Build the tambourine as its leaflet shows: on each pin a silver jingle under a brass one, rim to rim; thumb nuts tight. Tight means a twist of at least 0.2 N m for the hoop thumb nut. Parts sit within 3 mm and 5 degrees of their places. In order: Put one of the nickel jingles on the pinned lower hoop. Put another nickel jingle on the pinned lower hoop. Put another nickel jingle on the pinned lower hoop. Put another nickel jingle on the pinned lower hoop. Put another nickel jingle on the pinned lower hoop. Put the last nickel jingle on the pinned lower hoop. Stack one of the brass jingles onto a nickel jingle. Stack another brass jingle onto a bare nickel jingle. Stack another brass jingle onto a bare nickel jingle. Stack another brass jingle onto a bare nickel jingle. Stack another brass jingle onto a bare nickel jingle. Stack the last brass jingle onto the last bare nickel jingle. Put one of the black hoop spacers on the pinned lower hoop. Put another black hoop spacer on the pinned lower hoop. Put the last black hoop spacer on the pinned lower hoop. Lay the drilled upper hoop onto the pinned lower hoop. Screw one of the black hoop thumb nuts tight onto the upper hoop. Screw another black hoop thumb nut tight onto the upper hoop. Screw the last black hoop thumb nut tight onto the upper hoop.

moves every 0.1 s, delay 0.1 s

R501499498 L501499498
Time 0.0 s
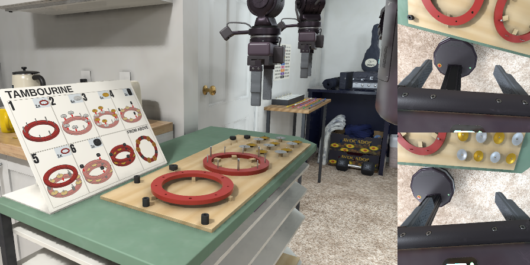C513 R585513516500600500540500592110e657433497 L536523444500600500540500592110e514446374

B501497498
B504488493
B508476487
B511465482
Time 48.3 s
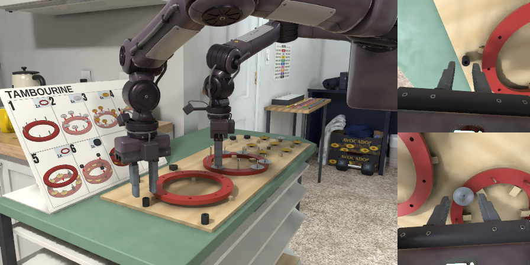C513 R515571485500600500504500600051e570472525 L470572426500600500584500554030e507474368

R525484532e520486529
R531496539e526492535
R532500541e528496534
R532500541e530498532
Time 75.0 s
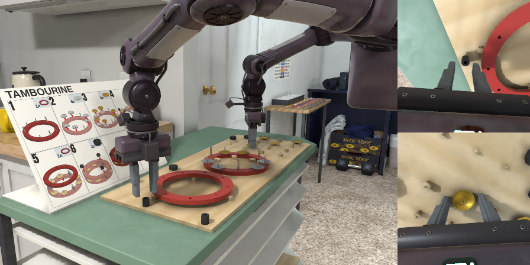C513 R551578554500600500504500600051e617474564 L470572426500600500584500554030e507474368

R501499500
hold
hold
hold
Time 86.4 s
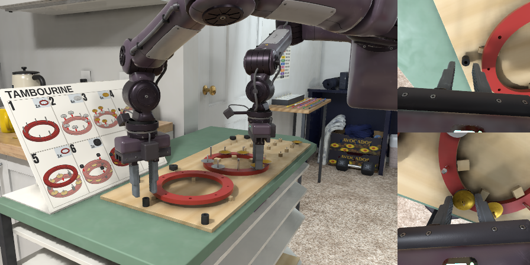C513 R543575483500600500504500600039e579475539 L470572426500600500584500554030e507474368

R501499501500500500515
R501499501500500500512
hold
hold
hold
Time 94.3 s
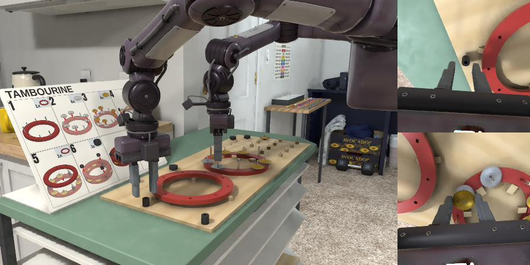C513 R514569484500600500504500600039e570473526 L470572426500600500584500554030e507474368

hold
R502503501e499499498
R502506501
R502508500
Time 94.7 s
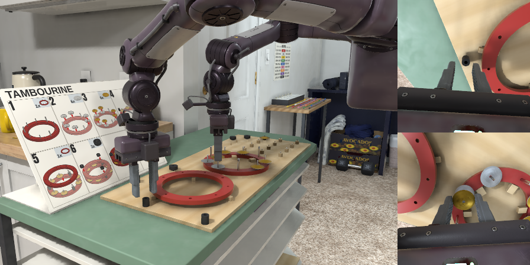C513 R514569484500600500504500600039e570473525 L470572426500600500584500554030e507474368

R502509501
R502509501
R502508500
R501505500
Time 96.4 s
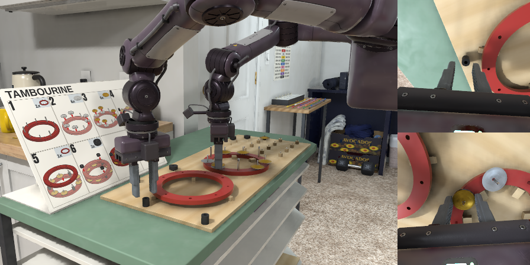C513 R515575484500600500504500600044e570476525 L470572426500600500584500554030e507474368

hold
R502495501
R502488501
R504478505
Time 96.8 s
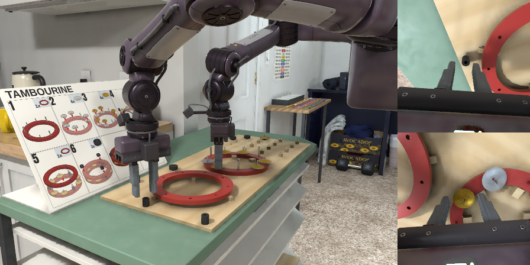C513 R515574484500600500504500600051e570475525 L470572426500600500584500554030e507474368

R508469512
R514473523
R522487537e521488530
R526497544e525492533
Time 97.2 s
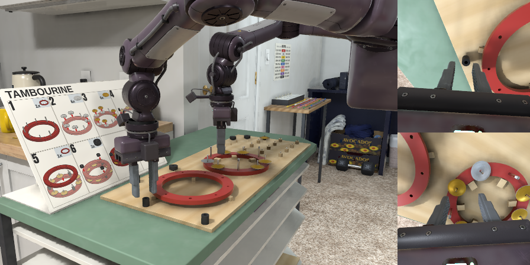C513 R518563490500600500504500600051e574469532 L470572426500600500584500554030e507474368

R526500546e528496533
R526500545e529497530
R526499544e530497527
R526499545e532497525
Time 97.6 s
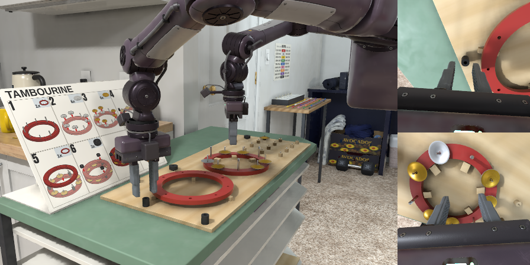C513 R529563509500600500504500600051e587466547 L470572426500600500584500554030e507474368

R526499545e533498523
R526500545e534499521
R525500545e532499517
R526500545e531499514
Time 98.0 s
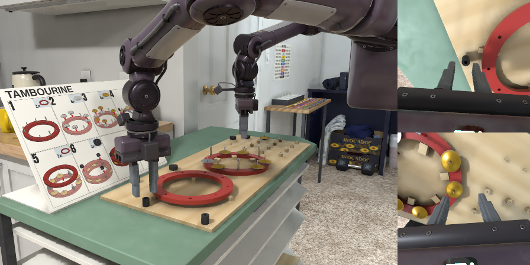C513 R540563529500600500504500600051e603465557 L470572426500600500584500554030e507474368

R526499545e533499513
R525499545e532501511
R526500545e528502508
R526499545e526501506
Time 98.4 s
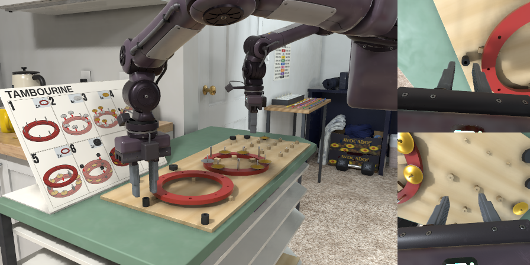C513 R551563549500600500504500600051e618465563 L470572426500600500584500554030e507474368

R525499545e525502505
R525500545e524504504
R525501544e519502502
R522507538
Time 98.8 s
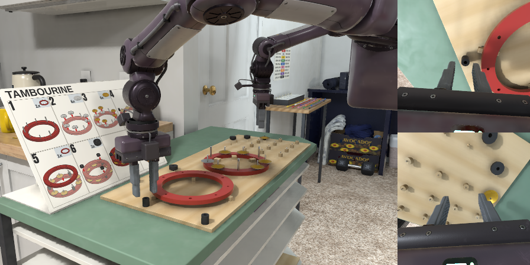C513 R562563569500600500504500600051e631466565 L470572426500600500584500554030e507474368

R515516527
R510522515e499513502
R504521505e497515502
R501514500
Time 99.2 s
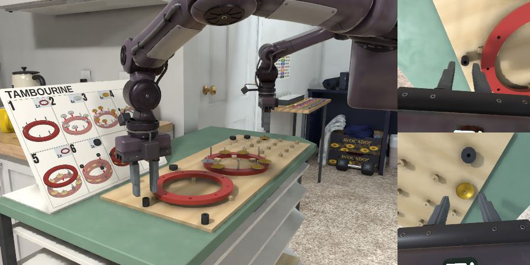C513 R569569582500600500504500600051e635469566 L470571426500600500584500554030e507474368

R501505499
R501500499
hold
hold
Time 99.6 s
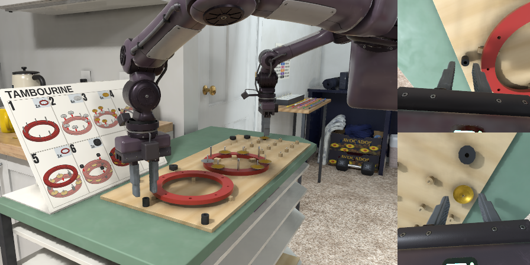C513 R569573582500600500504500600051e635472566 L470572426500600500584500554030e507474368

hold
hold
R500499499
R500499498
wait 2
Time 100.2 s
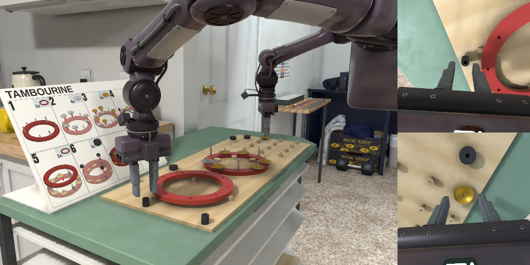C513 R569573582500600500504500600051e635472566 L470572426500600500584500554030e507474368

hold
R500504500
R500509500
R500511500
R501510499
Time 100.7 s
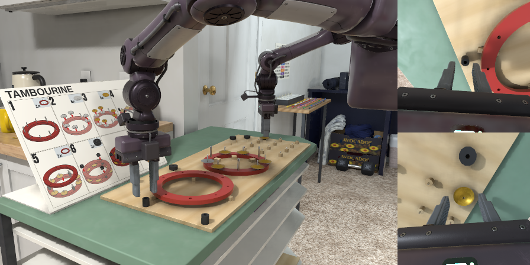C513 R569575582500600500504500600051e634473567 L470572426500600500584500554030e507474368

R501505499
hold
hold
R501499499500500501482
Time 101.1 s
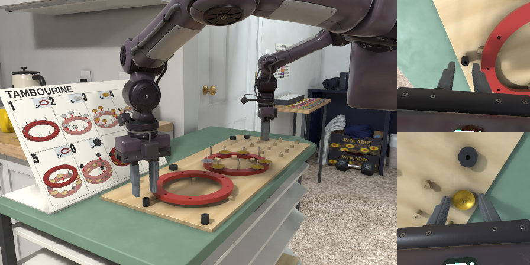C513 R569578582500600500504500600051e633474567 L470572426500600500584500554030e507474368

hold
hold
hold
hold
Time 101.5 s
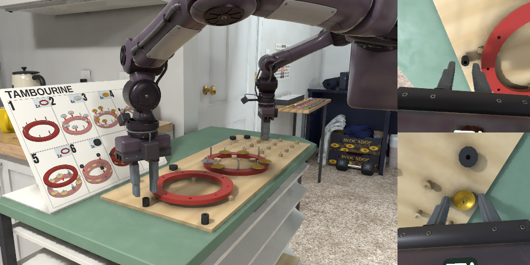C513 R569578582500600500504500600049e634474567 L470572426500600500584500554030e507474368

hold
R501495500
R501488500
R500476498500500500490
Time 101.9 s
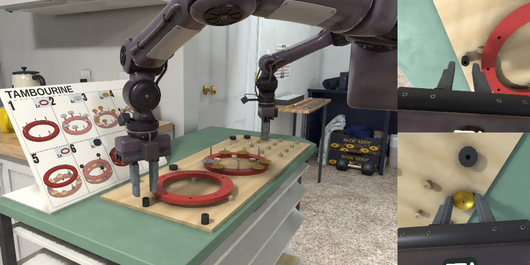C513 R569577582500600500504500600039e634474567 L470572426500600500584500554030e507474368

R498463494
R491465484e494485498
R480480470
R472493460
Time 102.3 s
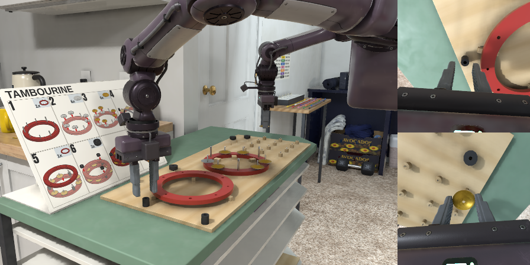C513 R567565579499600500504500600039e636469566 L470571426500600500584500554030e507474368

R470498457
R470499457500500500500
R472499457e464498492
R472499457e464497490
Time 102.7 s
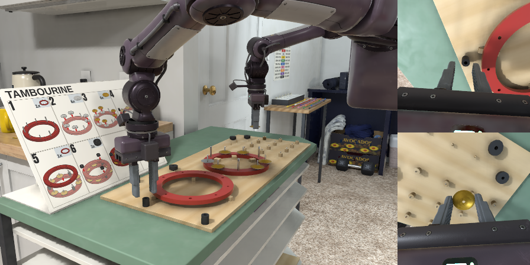C513 R554563561500600500504500600039e623468565 L470572426500600500584500554030e507474368

R471499458e461500487
R471500458e461502485
R471500457e462502483
R472499458e462503480
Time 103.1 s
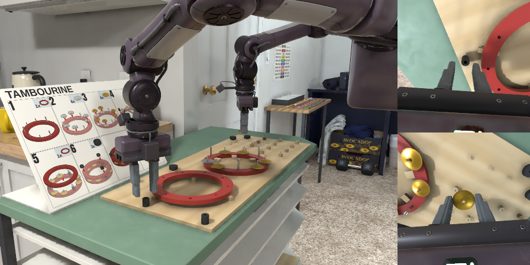C513 R540563542500600500504500600039e607467560 L470572426500600500584500554030e507474368

R472499458e462503477
R472499458e461496471
R471499458e463495468
R471499459e465502467
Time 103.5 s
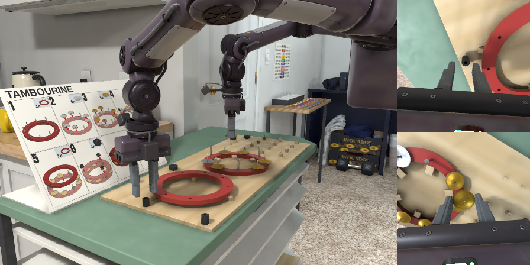C513 R527563524500600500504500600039e591467550 L470572426500600500584500554030e507474368

R472499459e467505465
R474502460e470505463
R475506463e473510463
R481509472
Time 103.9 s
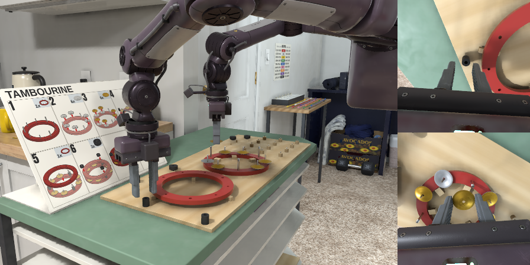C513 R513563505500600500504500600039e577468535 L470572426500600500584500554030e507474368

R491513486
R498512496
R501506500
hold
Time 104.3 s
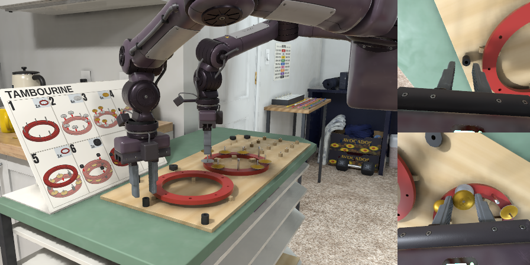C513 R507568497500600500504500600039e571472527 L470572426500600500584500554030e507474368

hold
hold
hold
R502499501
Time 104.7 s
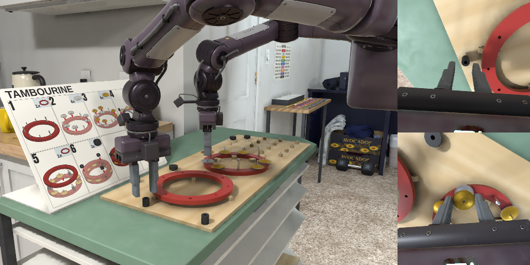C513 R507569497500600500504500600039e571473527 L470572426500600500584500554030e507474368

R503499502
hold
hold
hold
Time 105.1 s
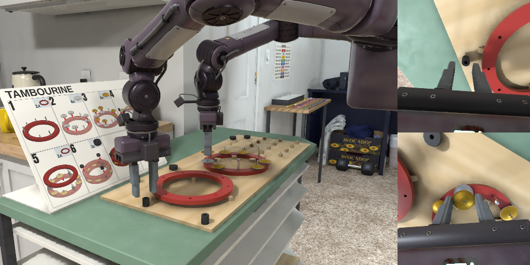C513 R508569498500600500504500600039e571472527 L470572426500600500584500554030e507474368

R501502500
R501505500
R502507500
R502508501
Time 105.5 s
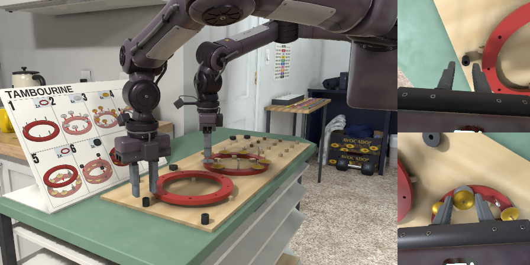C513 R507570498500600500504500600039e571473527 L470572426500600500584500554030e507474368

R502510500
R502509500
R502505500
hold
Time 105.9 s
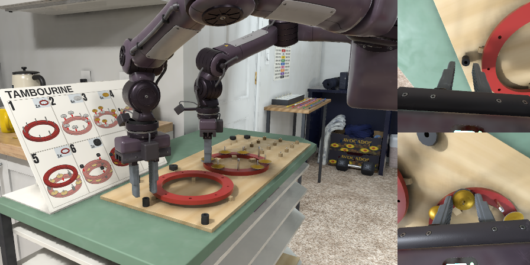C513 R508575498500600500504500600039e570476526 L470572426500600500584500554030e507474368

hold
hold
R501499501500500500514
R501499501500500500512
hold
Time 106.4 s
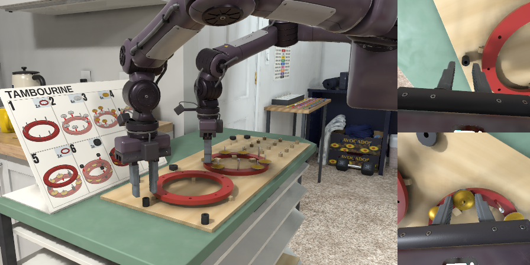C513 R507575498500600500504500600039e570476526 L470572426500600500584500554030e507474368

hold
hold
hold
R502495500
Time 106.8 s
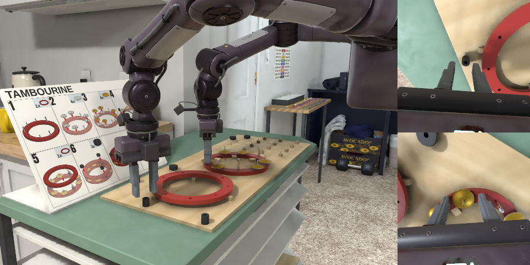C513 R507575498500600500504500600051e570476526 L470572426500600500584500554030e507474368

R502487500
R502474500
R502459500e503478501
R502450500e504466497
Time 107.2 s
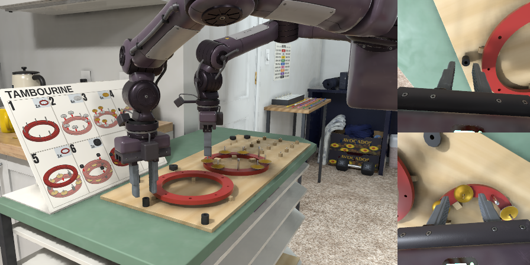C513 R508567498500600500504500600051e571473527 L470572426500600500584500554030e507474368

R502447500e505461493
R503446501e507460491
R504447502e510459490
R514458509500501500500e516466501
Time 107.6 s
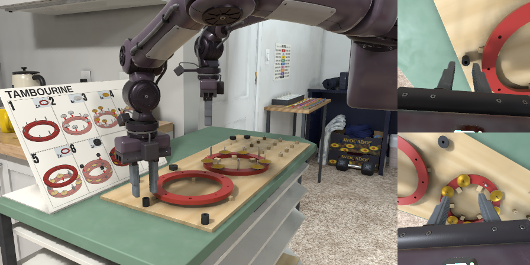C513 R508543498500600500504500600051e575456526 L470572426500600500584500554030e507474368

R531477520500503500500e525479522
R543492530499504500500e531491536
R546498532499503500500e533496537
R546500531500503499500e534499533
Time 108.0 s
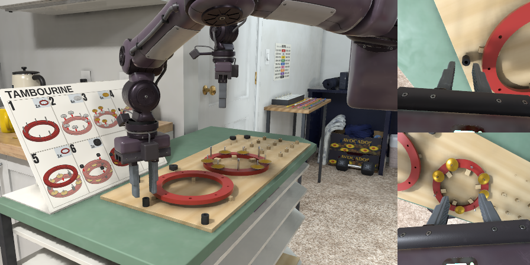C513 R521534507499600500508500600051e586445535 L470572426500600500584500554030e507474368

R545501530500504499500e536500530
R545501529500504500500
R545500529500503500500
R546500531500503499500
